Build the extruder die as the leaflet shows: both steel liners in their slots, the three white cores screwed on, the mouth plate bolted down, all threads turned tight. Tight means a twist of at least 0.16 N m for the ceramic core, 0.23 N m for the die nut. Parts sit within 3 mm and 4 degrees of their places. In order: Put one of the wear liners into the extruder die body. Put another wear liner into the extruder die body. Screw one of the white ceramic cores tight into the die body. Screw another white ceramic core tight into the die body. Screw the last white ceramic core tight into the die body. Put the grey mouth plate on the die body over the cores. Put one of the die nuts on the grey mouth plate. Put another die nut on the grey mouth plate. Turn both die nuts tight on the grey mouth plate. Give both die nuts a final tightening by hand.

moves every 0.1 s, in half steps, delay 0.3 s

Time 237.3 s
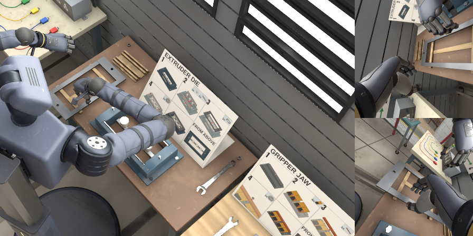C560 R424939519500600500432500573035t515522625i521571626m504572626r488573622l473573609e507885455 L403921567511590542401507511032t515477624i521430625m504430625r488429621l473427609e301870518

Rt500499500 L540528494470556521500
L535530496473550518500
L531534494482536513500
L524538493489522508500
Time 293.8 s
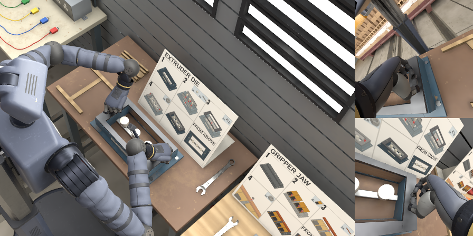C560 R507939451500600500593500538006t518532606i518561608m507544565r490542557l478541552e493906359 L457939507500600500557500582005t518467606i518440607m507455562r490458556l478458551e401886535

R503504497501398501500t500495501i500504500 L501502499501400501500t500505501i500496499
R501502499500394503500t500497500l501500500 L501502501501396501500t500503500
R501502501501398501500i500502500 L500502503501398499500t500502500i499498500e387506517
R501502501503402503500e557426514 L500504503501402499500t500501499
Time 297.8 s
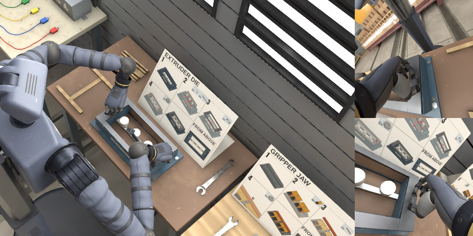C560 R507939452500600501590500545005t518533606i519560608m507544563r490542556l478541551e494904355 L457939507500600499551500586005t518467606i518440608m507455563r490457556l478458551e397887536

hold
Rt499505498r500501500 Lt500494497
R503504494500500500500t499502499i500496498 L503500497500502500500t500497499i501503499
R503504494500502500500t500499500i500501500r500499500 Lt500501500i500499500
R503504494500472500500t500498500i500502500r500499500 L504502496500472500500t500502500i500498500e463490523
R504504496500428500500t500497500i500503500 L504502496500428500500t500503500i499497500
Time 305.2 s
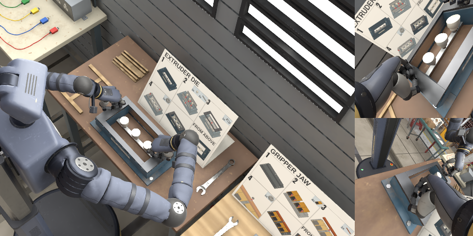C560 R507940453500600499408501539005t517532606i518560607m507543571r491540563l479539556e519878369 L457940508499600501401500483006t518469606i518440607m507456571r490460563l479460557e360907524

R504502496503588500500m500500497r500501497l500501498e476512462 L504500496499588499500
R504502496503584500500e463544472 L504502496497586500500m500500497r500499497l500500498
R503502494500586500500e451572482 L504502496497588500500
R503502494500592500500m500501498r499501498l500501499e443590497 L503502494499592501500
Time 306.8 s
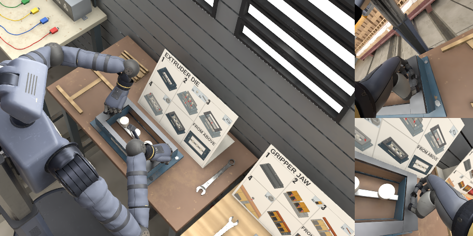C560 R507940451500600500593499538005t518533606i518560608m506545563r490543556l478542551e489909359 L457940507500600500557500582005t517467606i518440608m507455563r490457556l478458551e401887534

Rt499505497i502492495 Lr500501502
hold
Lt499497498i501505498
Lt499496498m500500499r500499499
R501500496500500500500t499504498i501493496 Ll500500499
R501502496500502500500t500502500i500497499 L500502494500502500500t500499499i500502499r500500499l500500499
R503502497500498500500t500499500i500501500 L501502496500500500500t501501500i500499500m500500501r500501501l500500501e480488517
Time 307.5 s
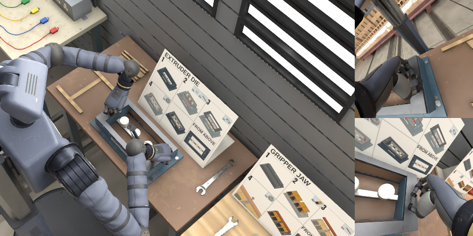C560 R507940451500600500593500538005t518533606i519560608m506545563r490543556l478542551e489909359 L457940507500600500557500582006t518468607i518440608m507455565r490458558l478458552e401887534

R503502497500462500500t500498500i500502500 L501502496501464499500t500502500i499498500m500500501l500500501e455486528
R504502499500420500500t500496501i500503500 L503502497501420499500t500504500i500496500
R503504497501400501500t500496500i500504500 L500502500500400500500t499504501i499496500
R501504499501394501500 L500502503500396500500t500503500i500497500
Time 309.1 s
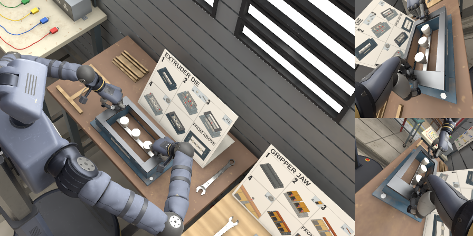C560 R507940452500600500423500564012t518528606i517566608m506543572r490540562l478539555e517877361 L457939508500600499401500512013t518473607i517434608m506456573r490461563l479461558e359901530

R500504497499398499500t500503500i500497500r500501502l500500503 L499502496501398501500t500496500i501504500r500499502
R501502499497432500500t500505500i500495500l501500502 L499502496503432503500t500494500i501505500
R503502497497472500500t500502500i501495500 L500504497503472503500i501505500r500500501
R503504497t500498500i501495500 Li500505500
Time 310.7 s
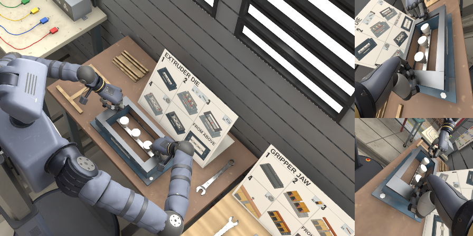C560 R507940453500600499436501577005t518532606i519561608m507543568r490540561l479540555e516876358 L457940508499600501405499530005t517468606i518440607m507456568r491460560l479461555e360898533

R501504493500586500500e452576486 L506502494499588501500
R501506493500594500500m500501499r499501499l500501499e446590500 L504502493500594500500
R503504492501600499500 L504502493500598500500m500499499r500499499l500499499
R504504493501604499500 L503502492499602501500
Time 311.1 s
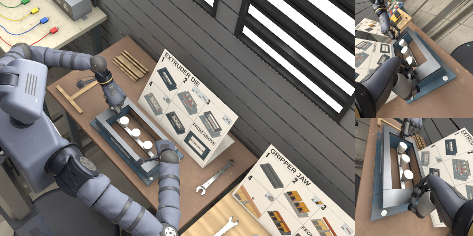C560 R507940452500600499494501600005t518532606i518561608m507543564r491541557l479540552e511876348 L457940507500600500441500581005t518468606i518440608m507456565r490460558l479460553e370893538

R504502493501606499500t500505498m500501499r500502499l500501499 L501502493499606501500
R504502493501604499500t500504498i501493496r500501499 L501502493499604501500t500494497i501506497r500499500
R503502494499574499500t500502499i501497498 L501502493499572501500t500497499i500503499
R503502494t500499500i500501500m500499501r500499501l500499501 L503502494500530500500t500501500i500499500r500501500e508484508
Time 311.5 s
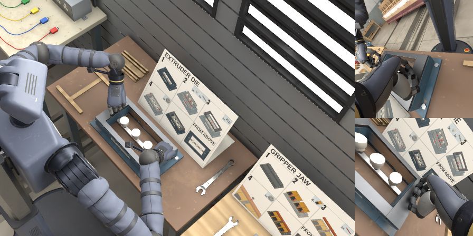C560 R507940452500600500562500579005t518533605i518560608m507544563r490542556l478541552e500893348 L457940507500600501509499600005t518468607i518440608m507456563r490459557l478459551e388890537

R504502496499474499500t500498500i500502500r500499501 L503502494501476501500t500502500i500498500r500501500e467484524
R506502497500424500500t499496500i499503500 L504502496501426501500t500504500i500497500
R503504497500398500500t499496501i499504500 L503502497500402500500t499504500i499496500
R501504499501394501500t499497500 L500502500500396500500
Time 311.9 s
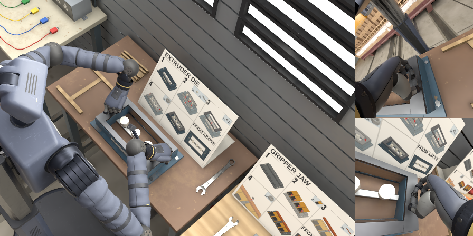C560 R507940452500600500593500537005t518532606i518561608m507545563r490542556l478542551e491908359 L457940507501600500557500582006t518468607i518440608m507455563r490458557l478459551e400886535

R500504500500396503500t500499499 L500502503500396500500t500502500
R499504501500400503500e559424509 L500502503499400499500
R500504500503406503500i500501500e561426527 L501502501499408499500i500499500m500500501r500500501l500500501
R504504499503416503500t500501500e552442538 L501502501501416499500t500499500m500501505r500500504l500501501
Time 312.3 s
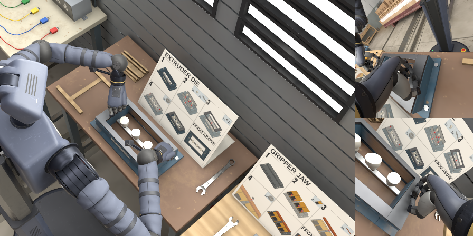C560 R507940451501600499551500586011t517528607i518564608m507544564r490542557l478541552e501891347 L457940506500600501496499600012t517473607i518436608m507455563r490459557l478459551e386888539

R506504497501420501500 L503502500501422499500m500500506r500501504l501502505e422510490
R503502497501418501500 L501500499499420499500m500500506r500500506l500501503e426536469
R500502500501414504500 L499502499500414500500m500500506l500501503e434546456
R500502500500408503500 L497504497501408501500m499501505r500499503l500500502
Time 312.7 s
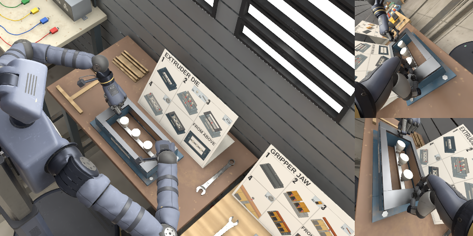C560 R507940452501600499485501599012t518528605i518565607m507544564r490542557l478541552e513874349 L457940507500600500433499574014t518474607i517435608m507456564r490459558l478459552e369890540

R500502500500402500500i500501500m500500501r500500501l501500501 L500502497501402501500r500500502
R500504500500396500500m500499505r500499504l501499504 L501502499501398499500m500500502r500500502l500500502
R500504500500394500500t500499501m500500506 L501502499503396500500
R500502500500394500500m500500506r500499506l500499502e517504610 L500504497501394501500r500500501l500500502
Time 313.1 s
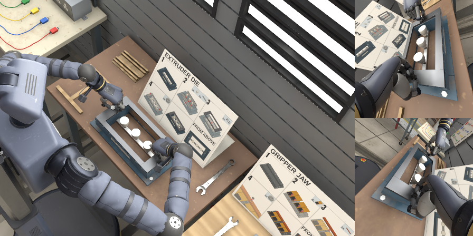C560 R507940452500600500428500569011t518529605i518566608m507544564r490542557l478541552e517876360 L457940508500600500402500519012t518473607i517434608m507456572r490459564l478460556e359900531

R501502499499396499500m500500506l500500502e515490609 L499504496501394501500
R503502497499418499500i501495500r500500505l500499504 L499504496501416501500t500495500i501505500
R501504499499458499500r500500503 L499504496503456503500l501501501
R501504499499488499500i500495500 Li501505500
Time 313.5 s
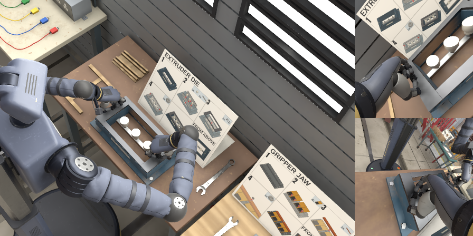C560 R506940452499600501401500488012t518528606i518567608m507544570r490540562l478540555e521878383 L456940508501600499423500437012t518473607i517434608m507457574r490460566l478460558e367917510

Ri500495500 L501502496500502503500i500505500
R503504500500526500500t500502500i500499500 L503502497499528501500t500500499i500502499
R503504500500568500500t500505499i500497499m500500499r500500499l501500499 L504504499500568500500t500498498i501505497m500500497r500500498l500499498
R504504499500596500500t500505500i500499500m500500501r499500500l501500500e497498438 L504502499501594501500t500494496i501507495r500500497l501500497
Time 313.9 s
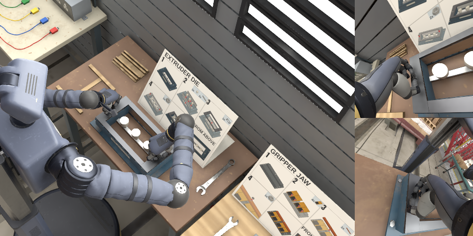C560 R506940452500600500408500461010t518528606i518562608m507543574r490540566l478539559e521878387 L456940508501600500444500417006t518469607i518438608m507457574r490460566l479461559e371920505

R504502499500604500500t500501499i500498499 L504502496500604500500t500494497i501506497m500500497
R506502497500606500500t501503498i501496498m500500499r500500499l500500499 L504502496499606499500t500493497i501508497m500500497r500500497l501500497
R506504497501606501500t501506497i501492496m500500497r501500497l500500497 L504502496499606499500m500500497r500500497
R507504496503600500500t501507497i502492496l501500497 L504500496497600500500m500500497l500500498
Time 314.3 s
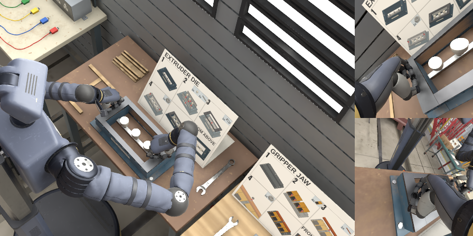C560 R506940453500600500400500502007t517530607i518560608m507543573r490540566l479539559e521878378 L456940508499600501415500448005t518468606i518440607m507456572r490460564l479461558e364914515

R506504494503592500500m500500497r500500497 L504502496497590500500t501493497m500500497r500500497l500500498
R506504494501586499500m500500497r500500497l501501498 L504502496499584499500
R504504493500582500500m500500497l500501498 L504502496499582499500m500500497r499500497l500499498
R503504494501580501500m500500497r500500497l500500498e479520473 L504502496499582501500
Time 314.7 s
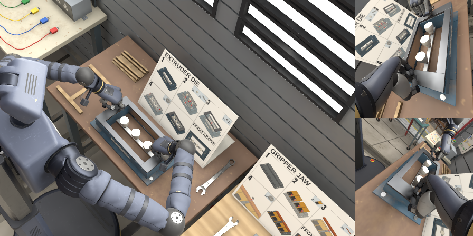C560 R507940453500600499430501572006t518531606i518561608m507543572r490540563l479539557e517875360 L457940508499600501403499523005t517468606i518440608m507456568r491460561l479461555e360899532

R503504494501582499500m500500497r500500497l500500498e463556480 L506502494500582500500m500500497r499499498l500499498
R501504493501586499500e448586490 L504502493500586500500
R503504494501592499500m500500497r500501498l500501498e438606506 L503502492500592500500
R504504493500598500500 L501502493499598501500m500499499r500498499l500499499
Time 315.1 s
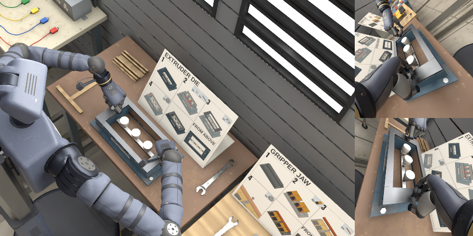C560 R507940452499600500493500600006t518532606i519561608m507543568r490540560l479540554e511876348 L457940507500600500440500580005t518468606i518440608m507456565r490460558l479460552e372892538

R504504493500604500500 L501502493499602501500
R501504493499606499500m500501498r499501499l500501499 L501502493501604501500
R501504493499598499500 L501502493501594501500
R501504493499560499500 L501502493500558503500
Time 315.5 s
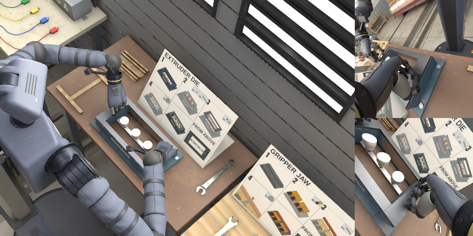C560 R507940452499600500550500587006t518532606i519561608m507543565r491541558l479540552e502890347 L457940507501600500496500600005t518468607i518440608m507456563r490459557l478459551e385890538

Rm500501500r500501499
Rt500504498m500501500
Rr500501499
Rt500503499i500494497 Lt499495497i501505497
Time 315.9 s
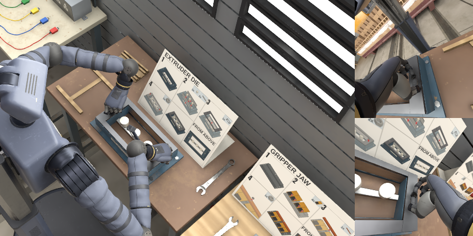C560 R507940452500600501592500539006t518532606i519561608m507544563r490541557l478541551e491907358 L457940507500600499556501583005t519468607i518440608m507455563r490458556l478459551e400887535

R503504494500504500500t500501499i500498499 L503502494503502500500t500499499i500502499
R503504494500496500500t500499500i500501500r500499500 L503502494503494500500t500501500i500499500e479488518
R504504496499456501500t500498500i500503500 L501502496501456501500t500503500i500498500e449490528
R506504497497414500500t500496501i500504500 L503502497500416500500t500504500i500496500
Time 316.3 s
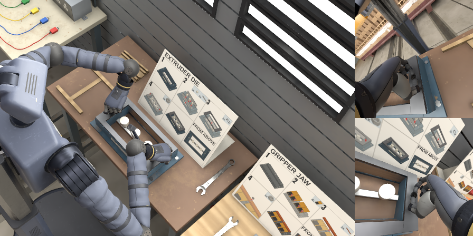C560 R507940452500600501593499538007t518532606i519561608m507545563r490542556l478541551e491908359 L457940507500600499557501582005t519468607i518440608m507455563r490458556l478459551e401887534

R503504497500396500500t500496501 L503504500500398500500t499504500i499495500
R500504500501394501500t500498500i500503501 L500504503500394500500t500503500
R500504500501398501500i500502501e554426494 L500502503500398500500t500502500
R501504501501402501500t500500499i500502501e561424516 L500502503500402500500
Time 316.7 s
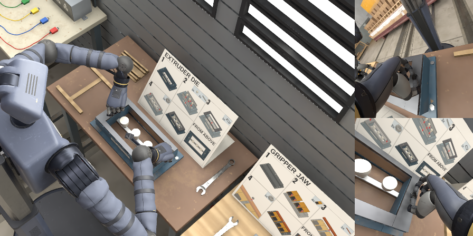C560 R507940451500600499562500578012t518528607i519564608m507545563r490541556l478541551e499894349 L458940506500600500510500599011t519472607i518437608m507455563r490458556l478459551e389888538

R503506500501410501500e558432533 L501502501500410500500t500499500i500499500m500501502r500501502l500501501e402508499
R504506499500418503500i500502501e548454542 L501502501501418499500m500501506r500500503l500501503
R503506497500420503500 L501502499501420499500m500501507r500501503e422514487
R501504499501416501500 L501502499500416500500t499499500m500500506l501501506e429536466
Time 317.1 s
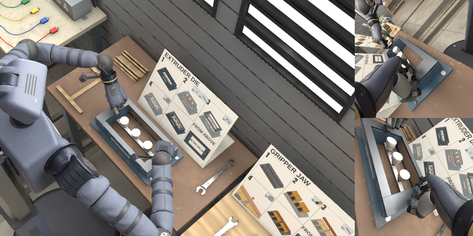C560 R507940452501600500495500600013t518528606i519566608m507545563r490541556l478541551e511876348 L457940507500600500441500581014t518474607i517434608m507456563r490458556l478459551e371890539

R499504499501412501500 L499504499500414500500m500500505r500503504l501501504e438544458
R499506499500406503500 L499504499501408501500m500500504l500500503
R500506500499398501500 L499502499503400500500t500499499r500502503l500500502
R500504500499394501500 L501502499503396500500r500500502
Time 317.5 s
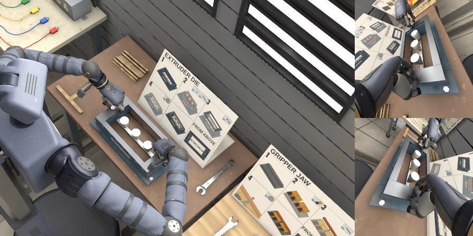C560 R507940452501600500444500583013t518528606i519567608m507545563r490541556l478541551e515874354 L457940508500600499408500539013t518473607i517434608m507457570r490459560l478460556e362895536

R499504499499394499500 L501502499501394501500
R500504497499396499500e515498609 L500504497501394501500m500500501r500499502l501500501
R501504496499398499500t499502500i498497500m500498508r500499507l501498506 L499504496503396500500t500498500i500503500r500499502l501500501
R503504497499428499500t500505501i499495500m499498512r500499510l501498509 L499502496503428503500t500496500i501505500r500499502
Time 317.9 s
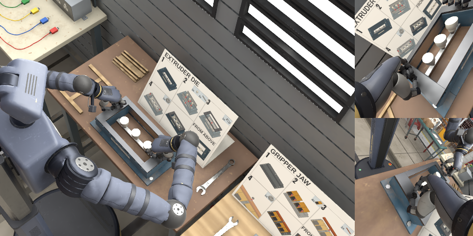C560 R506940453499600501402499522014t518528606i519567608m507545563r490541556l478541551e519879370 L456940508500600499406500466012t518472606i517434608m507457573r490461563l478461558e360908523

R501504499499468499500i499494499e503496545 L500504497503468503500t500496500i501505500
Rt500499500i501495500 Lt500497500i501505500
R499504499499506501500t500499499i500499499m500501501r500500501 L501502496501504501500t500501500i500501500
R500504500500538500500t500502498i500497498m500501499r500500499l500500499 L503502497500538503500t500500499i500502498m500500499r500500499
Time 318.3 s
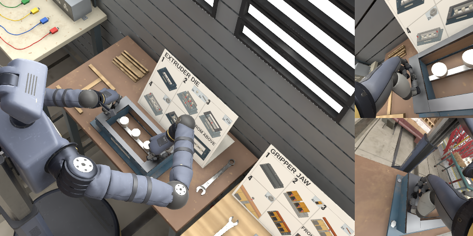C560 R506940452500600500408500462009t518530607i518563608m506543572r490540564l479539558e521879387 L456940508501600499443500418008t518470606i518437608m507457574r490460566l479461559e370919506

R503504500500576500500t500506497i500495497m501500497r500500497l500500497 L504504499499576501500t500496498i501505497m500500497r500500497l500500497
R504504499500596500500t500508497i501494497m500500497 L503502497500596500500t500494497i501507496
R504502499500600500500t500506497m500500497r500500497l501500497e493494428 L503502497500602500500m500500497r500500497
R504502499501600499500t501507497i502492497m500500497r500500497l501501498 L504502496499602499500t501493497i501508497m500500497r500500497l501499498
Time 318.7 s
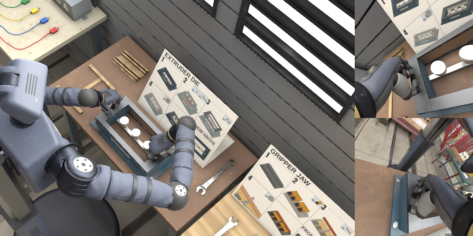C560 R506940452500600500402500479007t518530606i518561607m506544574r490540566l479539559e521878385 L456940508499600500429500429007t518469606i518439607m507457574r490460565l479461559e369919508

R507504499503600500500i501492497m500500497l501501498 L506502497497602500500m500500497l501499498
R507504499503598500500m500500497r500500497l500500498 L504502496497598500500m500500497r500500497l501499498
R508504497501594499500 L504502496499594499500m500500497r500500497l500500498
R508504494501588499500m500500497r500500497l500500498 L504502496499588499500
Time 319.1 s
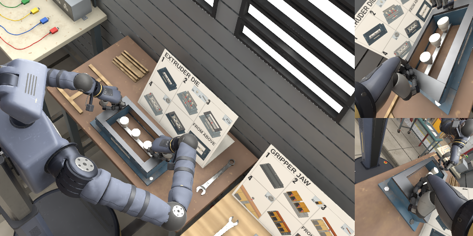C560 R506940453500600499414501552006t517531606i519561607m506543570r490540562l479540556e519877368 L457940508499600501400499497005t517468606i518440607m507457570r490460561l479460556e360907525

R508504494503582500500 L504502496497582500500m500500497r500499497l500500498
R507504493500578500500m500500497r500501498l500501498e476526476 L504502496499578501500
R506504494500580500500e459564482 L506502494500582500500
R504504493500586500500e452582491 L504502493500586500500m500499498r499499499l500499499
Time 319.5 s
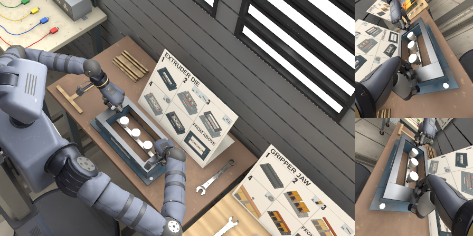C560 R507940453500600500474500596005t517532607i518560607m506544566r490540559l479540553e514872351 L457940507500600500425500567005t518468606i518440608m507457566r490460558l479460553e366894537

R504504493500594497500m500501498r499501499l500501499e453588510 L503502494500592500500
R504504493500598497500e455596531 L501502493500596500500
R506502492501572499500 L501502493499570501500t499493496m500499499r500498499
R504502493499532499500i501493497m500501500r500501499 L503502494499530501500
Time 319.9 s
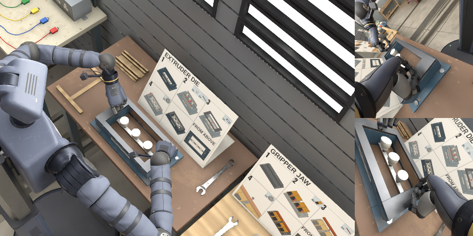C560 R507940452499600500527500596005t517532606i518560607m506544564r490541557l479541552e508881346 L457940507500600500472500596005t519468606i518440608m507456564r490459557l478459552e376892538

hold
L503504494501502501500
R503502494500500500500
hold
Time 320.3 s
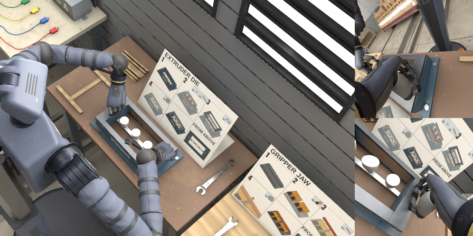C560 R507940452500600501564500577005t518532607i518560607m506545563r490542556l478542551e501892349 L457940507500600499511501599006t521468607i518439608m507455562r490457556l478458551e389890537

L501500496
Lt496492496
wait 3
L501500496
hold
Lt496492495
hold
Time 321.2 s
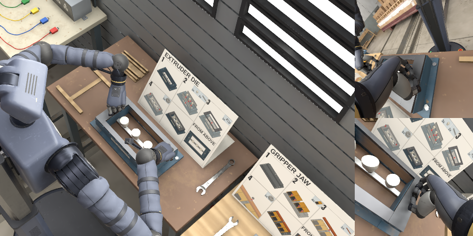C560 R507940452500600501564500577005t518532607i518560607m506545563r490542556l478542551e501892349 L457940507500600500512500599007t520469607i518440608m507455562r490457556l478458551e389890537

Rt501504498i501496498 Lt497495497i501505497
Rt500501500i500499500 Lt500499500i500501500
Rt500499500i500501500 Lt500501500i500499500
Rt500497501i500503500 Lt500503500i499497500
Rt500496500i500504500 L503502497t500504501i500496500
Rt499495500i499505500m500499502r500499501l500499501 Lt499505500i499494500m500501502r500501501l500501501
Rm500499505r500497503l500498504 Lt498504500m500501506r500501502l500502504
Rt500498500m500500506r500498506l500499503 Lt498501499r500502506l500501503
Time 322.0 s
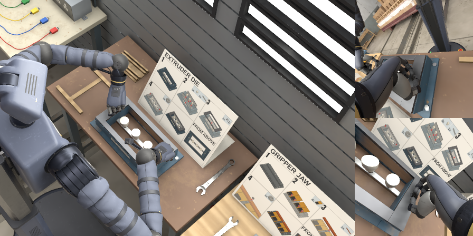C560 R507940452500600500564500577008t518531607i518562608m506545563r490542556l478542551e501892349 L457939507500600500512500599009t520470607i518438608m507455562r490457556l478458551e389890537

R501504499500484500500m500500506l501498503 L501502499500484500500t498499499i500500499m500500506r500501504l501502503
R500506500500448500500m500500506r500500503l501499504 L503504500500448500500m499500506r500503504l501501505
R501506499500422500500m500499505r500500502l501499504 L503506500500420500500r500502503
R501504499500414500500r500500502 L501504501501414499500m500500504r500501503
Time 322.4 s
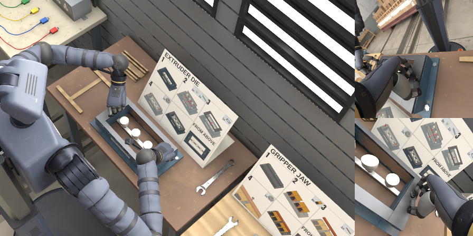C560 R507940451500600500564500577014t517526607i517567608m506544567r490540559l478540554e501892349 L457940507500600500512500599016t519475607i517432608m507456567r490458558l478460554e389890537

R501504499500416503500t500501500r500500502l500500502 L501502501501416499500r500500502
R503504500500418503500m500500501r500500502 L501502501500418500500m500500501r500500502
R503504500501420501500r500500502 L500502500500420500500r500499502
R501504499501442501500i500501501 L499504499500418500500
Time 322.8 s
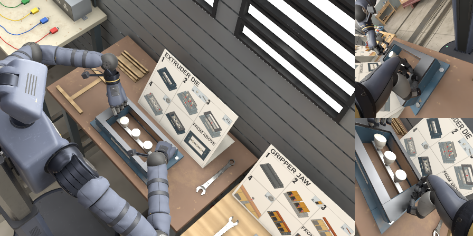C560 R507940452501600500520500598014t518526607i517567607m506544573r490540563l479539558e507881346 L457940507500600500463500593014t518474607i517433607m506456573r490461563l479461559e377892538

R501504499501474501500i500500501 L499504499500412500500t500499500
Rt500505500i501495501 L500502497500432500500t500495500i501504501
R501504496i501495500 L501500496499468499500
Ri501495500 L503502497500492500500i501505500
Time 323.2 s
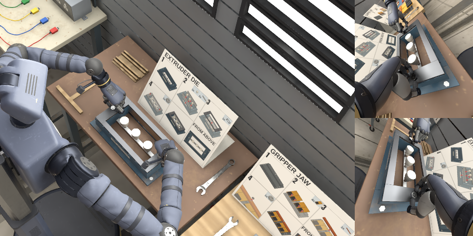C560 R507940453500600500467500594013t518527607i517567608m506543574r490540566l478539559e512878351 L457940508500600500416500554014t518474606i517433607m506456574r490460566l479461559e364894537

Ri500495500 Lt500498500i500505500
Rt500501500i500495500 Lt500503500i500505500
Rt500502498i500496498m500500499 Li500505500
Rt501511494i502489493m500500497r500501498l501501498 Lt500497498i501504498
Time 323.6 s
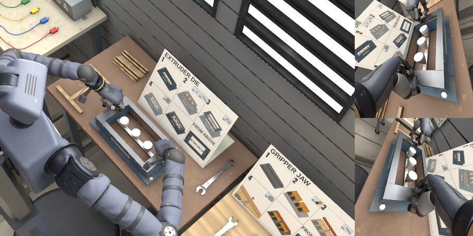C560 R507940452500600501464499593006t518532607i518562608m506544574r490540566l479539559e512878351 L457940508500600500403500525007t518469607i518438608m506456574r490460566l479461559e360897534

Rt502518489i504483488r500500497 Lt501487495i502511493m500500497r500500498l500499498
Rt502518490i504482488m500500497l501500497 Lt502480490i504517488r500500497l501500497
Rt502521488i504480487m500500497r500500497l500500498 Lt502480489i504518487m500500497l501500497
Rm500500497r500500497l500500498 Lt502479488i504520486m500500497r500500497l501500498
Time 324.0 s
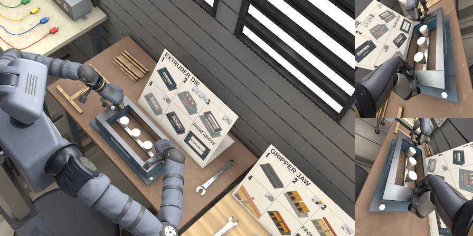C560 R507940453500600501464499593005t518532606i518560608m506544572r490540565l479539558e512878351 L457940508500600500403500526006t518470606i518441608m506456574r490460566l479461559e360897534

Ri504479487m500500497l500500498 Lm500500497r500500497l500500498
R503504497500510500500t502520488m500500497r500500497l501501498 L503504497500512500500i504521486m500500497l500500498
R501504496500530500500e501500501 L504504496500532500500m500500497r500500497l500500498
R503506494500542500500m500500497r500501497l500501498 L504504496500544500500
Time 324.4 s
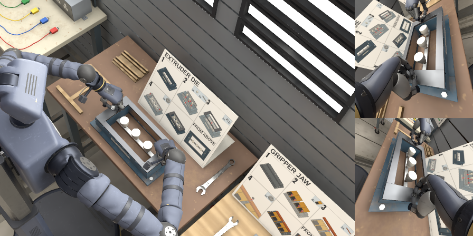C560 R507940453500600501465499594004t518533606i519560608m506544569r490540561l479540556e512878351 L457940508500600500403500526005t518468606i519440608m506456570r490460562l479461556e360897534

R504506496500546500500 L504504496500546500500m500500497r500499497l500499498
R504506496500546500500 L503504494500546500500
R503506494500546500500m500501498r500501498l500501498 L503506494500548500500m500500497l500499498
R503506494499546501500 L503506494499548501500m500499498r499499499
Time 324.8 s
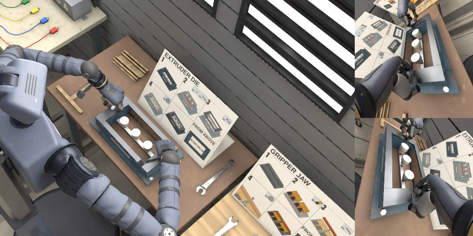C560 R507940452500600500491500600004t518533607i519560608m506544565r490541558l479541553e511877348 L457940508500600500414500551005t520468607i518440609m506456566r491460559l479460553e363894537

R504506493500548503500 L501506493499548501500
R504506493500548500500i504479486r499502499 L501506493500550500500
R504506493499546499500 L501506493500550500500t496479487i505522484r500499499l500499499
R504506493500546500500 L503506494500548500500
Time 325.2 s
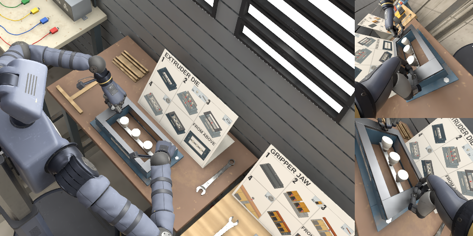C560 R507940452500600500521500598005t517533607i519560608m506545563r490541556l478542551e509879346 L457939508500600500433500574005t523468607i518440609m506456563r490459557l478459552e367892539

R504506493500548500500 L504506496500546500500
R506506492499548501500 L504506496500548500500
R506506492499548501500 L508504500500548500500
R506506492497548500500 L510502501501546501500
